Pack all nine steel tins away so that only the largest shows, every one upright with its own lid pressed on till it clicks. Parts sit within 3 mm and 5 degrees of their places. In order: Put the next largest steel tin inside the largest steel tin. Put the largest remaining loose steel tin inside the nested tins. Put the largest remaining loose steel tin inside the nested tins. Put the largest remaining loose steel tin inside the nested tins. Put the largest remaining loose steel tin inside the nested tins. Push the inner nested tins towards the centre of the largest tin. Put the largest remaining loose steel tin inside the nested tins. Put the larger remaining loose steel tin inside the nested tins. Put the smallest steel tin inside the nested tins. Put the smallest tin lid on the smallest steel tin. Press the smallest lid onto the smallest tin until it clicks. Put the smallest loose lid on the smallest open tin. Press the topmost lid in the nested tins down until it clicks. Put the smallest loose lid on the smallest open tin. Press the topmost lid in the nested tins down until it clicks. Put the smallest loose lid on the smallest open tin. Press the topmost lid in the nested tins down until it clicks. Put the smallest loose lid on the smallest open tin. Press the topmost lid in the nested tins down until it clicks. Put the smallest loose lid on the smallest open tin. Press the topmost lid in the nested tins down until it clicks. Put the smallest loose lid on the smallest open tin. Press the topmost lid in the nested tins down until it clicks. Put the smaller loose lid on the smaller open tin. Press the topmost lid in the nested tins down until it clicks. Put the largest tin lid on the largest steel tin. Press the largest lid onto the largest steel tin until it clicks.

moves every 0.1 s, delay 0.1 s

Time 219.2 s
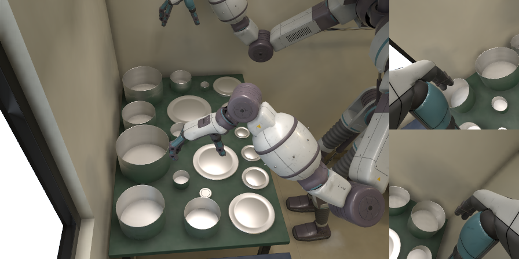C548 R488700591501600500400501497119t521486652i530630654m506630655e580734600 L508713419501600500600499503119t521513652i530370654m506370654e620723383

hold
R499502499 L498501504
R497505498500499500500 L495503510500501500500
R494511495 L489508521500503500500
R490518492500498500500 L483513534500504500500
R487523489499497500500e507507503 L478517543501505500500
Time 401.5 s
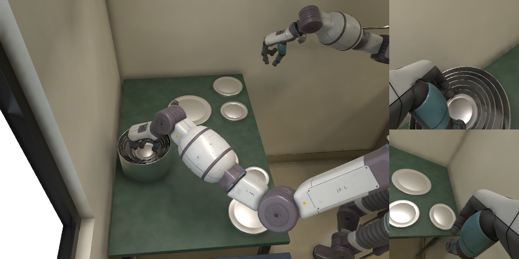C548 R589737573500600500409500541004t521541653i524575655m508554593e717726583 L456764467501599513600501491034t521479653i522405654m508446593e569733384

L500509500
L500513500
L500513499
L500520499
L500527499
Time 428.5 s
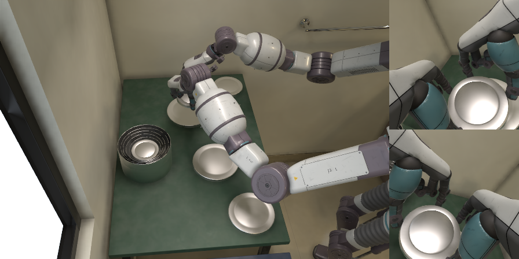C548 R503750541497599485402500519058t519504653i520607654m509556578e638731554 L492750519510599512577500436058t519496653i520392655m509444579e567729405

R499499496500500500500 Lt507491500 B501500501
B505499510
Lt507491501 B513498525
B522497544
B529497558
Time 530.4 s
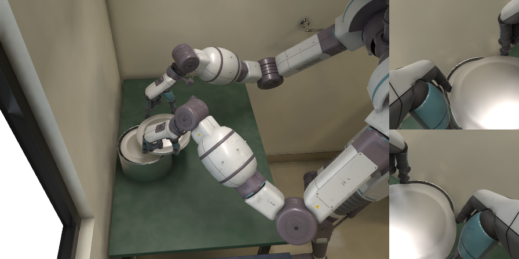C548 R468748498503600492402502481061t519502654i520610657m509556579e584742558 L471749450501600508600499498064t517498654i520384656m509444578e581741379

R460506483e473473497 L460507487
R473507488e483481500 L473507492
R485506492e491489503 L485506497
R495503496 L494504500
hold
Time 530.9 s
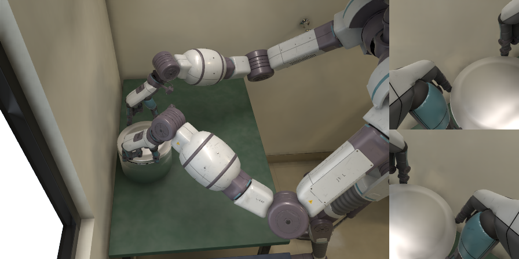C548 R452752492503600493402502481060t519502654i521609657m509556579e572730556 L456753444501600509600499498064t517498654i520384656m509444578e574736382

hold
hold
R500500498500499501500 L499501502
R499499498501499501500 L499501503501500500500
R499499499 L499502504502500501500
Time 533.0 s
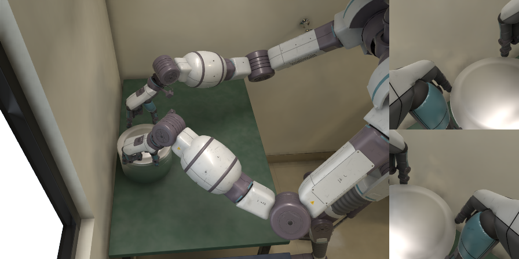C548 R452755492502600495402501481058t520504654i521609658m509556579e572731556 L456757444500599511600500499064t518498654i520385656m509444578e576739382

R499495503t501488499i500516497m500499512 L499494496t503510499i501491498m500502510
R499493503t501490499i500513497m500499510 L500493498t502510499m500499509
Rt500495499 L500495499m500500507
Rm500500503 Lt500502500m500500505
Rm500500501
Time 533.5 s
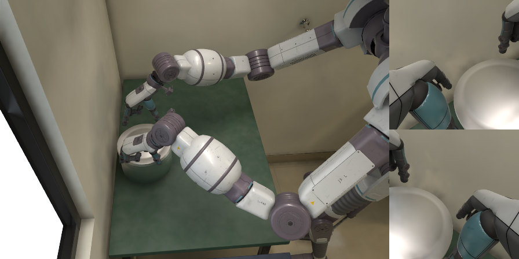C548 R451753494502600494402500481077t522491653i522624655m509554592e572730557 L456755443499599511600501498079t522509653i521376654m509445590e576738381

Lt500499500m500500501
R500499499t500498499i500502499 Lt500501500i500499500
R500499496499498500500t500496499i500505499 L500499503500501500500t500504499i500495499
R500499493498497500500t500496499 L499499507501503500500t500505499i500495499
R500500489497496499500 L498498512502505499500
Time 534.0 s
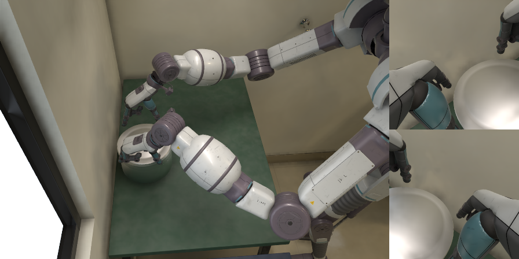C548 R451753493502600494402500479082t521488652i522627654m509554593e572730556 L456755444500599511600501498083t521512652i521372653m509445593e576738381

R501500485496494499500 L497498515502506499500
R501499482496493499500 L496496516502506500500
R501499483496494499500 L497497515502506500500
R500499486496495499500 L498497513502505500500
R500500490497496500500 L498498510502504500500
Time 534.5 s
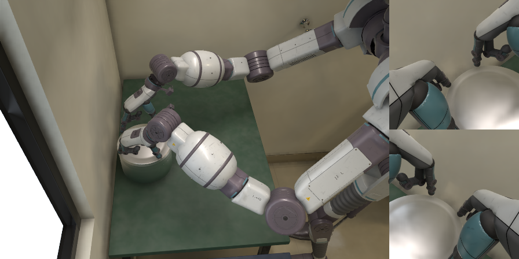C548 R452753485505599488405501470085t521487652i522629653m509554593e570730553 L454753452502599514599500487086t522514652i521371653m509445593e573736385

R500503495498498500500 L499502505e498498500
R500506498 L500506502
R500508500 L500509499
R501508499 L500509500
R500508500 L500508500
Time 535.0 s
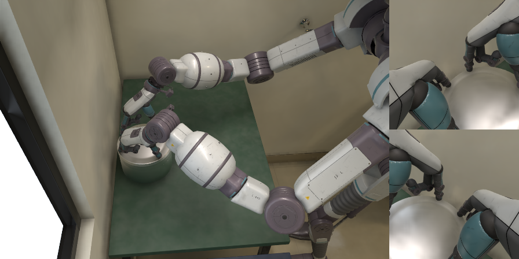C548 R452755483505599485405500467085t521486652i522629652m509554593e570730552 L454755453502599516599500485086t522514652i521370653m509445593e572736385

R500510500 L500508500
R500512500 L500510500
R500513500 L500512500
hold
L499510501
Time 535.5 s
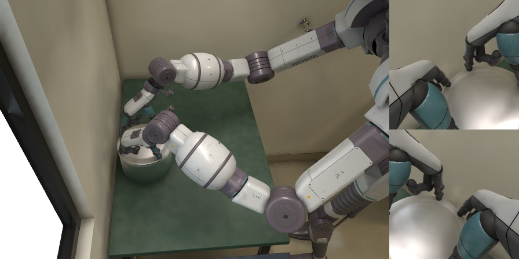C548 R452756483506599485406501467086t521486652i522630652m509554593e570730551 L454756453503599516599499485087t522514652i521370652m509445593e572736386

R500507501 L499505501i500502501
R500501501i500498500 L499499500
R499495501 L499493500500500501500i501502501
R499490500i500496501 L499489500
R500490500i500495502 L500489500
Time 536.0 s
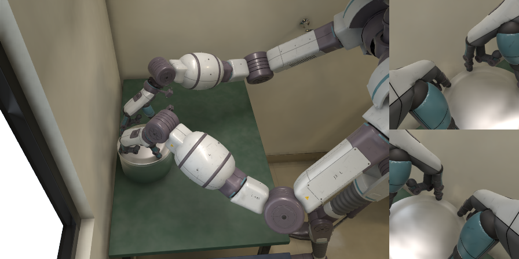C548 R452755483506599486406501467084t521487652i522629652m509554593e570730552 L454755453503599515599499485085t522514652i522371653m509445593e572736386

Ri500500501
Ri500502500 Li500499500
hold
Ri500501500
hold
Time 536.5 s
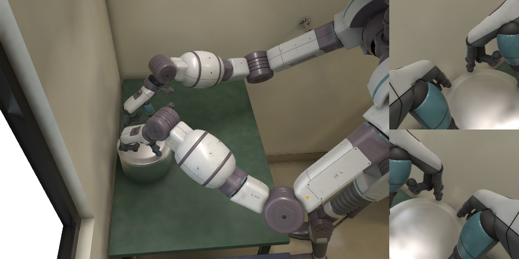C548 R452753483505599485405500467084t521486652i522627654m509554593e570730552 L454753453502599516599500485085t522514652i522372653m509445593e572736385

L500502501
R500501500
hold
hold
hold
hold
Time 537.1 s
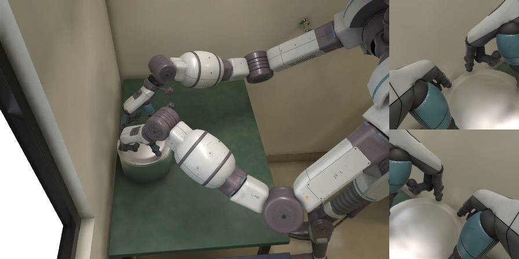C548 R452753483505599485405500467085t521486652i522630653m509554593e570730552 L454753454502599516599500485085t522514652i522372653m509445593e572736385

hold
hold
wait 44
R501493500 L500493500
R503484501 L502484498
R511472507 L510472491
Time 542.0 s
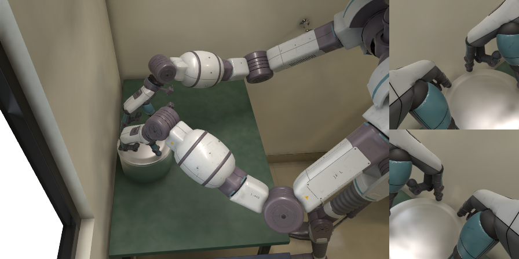C548 R452751483505599485405500467085t521486652i522630653m509554593e570730552 L454752454502599516599500485085t522514652i522372653m509445593e571736385

R522467513 L520467483
R534467520e512503529 L531467475
R542471524e517505534 L538471470
R544477526 L540477468
R541481523 L537480470
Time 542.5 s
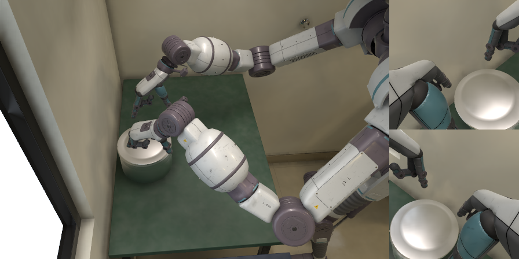C548 R467736491504599485405499468085t521486652i522630653m509554593e574730563 L467736443501599516599501485085t522514652i522372653m509445593e576734375

R531485518 L528486476
R520491512 L517491484
R510497506 L508497493
hold
hold
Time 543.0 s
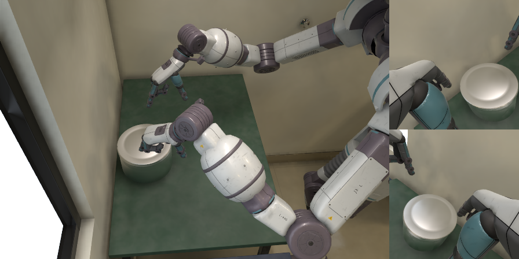C548 R478730498504599485405499467085t521486652i522630653m509554593e581733573 L477731434502599516599501485085t522514652i522372653m509445593e583734364

hold
hold
hold
R500499500 L500499499
R500499500 L500499499
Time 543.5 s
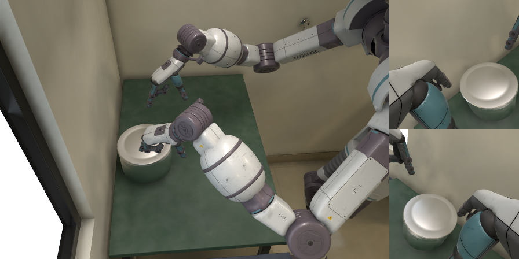C548 R478731498505599485405500467085t521486652i522630653m509554593e581733573 L477731434502599516599500485085t522514652i522372653m509445593e583734364

hold
L501500500
hold
hold
hold
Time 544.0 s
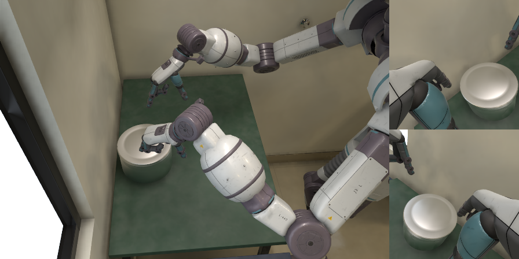C548 R478730498505599485405500467085t521486652i522630653m509554593e581732573 L478730434502599516599500485085t522514652i522372653m509445593e583734364

hold
hold
hold
hold
hold
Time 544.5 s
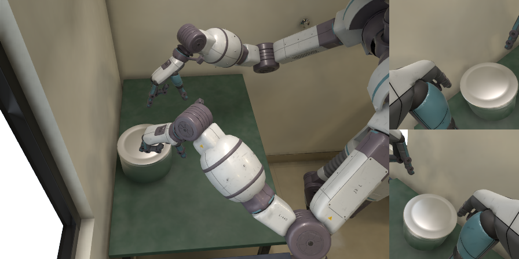C548 R478730498505599485405500467085t521486652i522630653m509554593e581732573 L478731434502599516599500485085t522514652i522372653m509445593e583734364

hold
hold
hold
hold
hold
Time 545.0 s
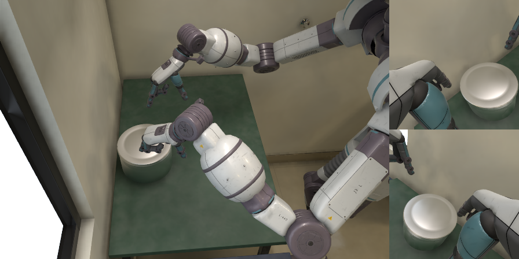C548 R478730498505599485405500467085t521486652i522630653m509554593e581732573 L478731434502599516599500485085t522514652i522372653m509445593e583734364

done
